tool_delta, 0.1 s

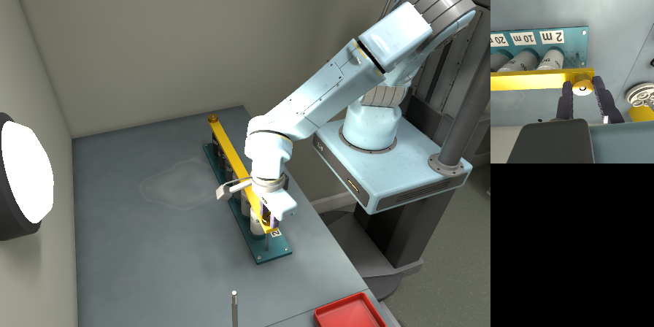R 46 606 539, 0 100 -2, 51 -1 -86, 28. Camera 736, 0 65 76, 100 0 0

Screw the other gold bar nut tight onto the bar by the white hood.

R504501501500500508491
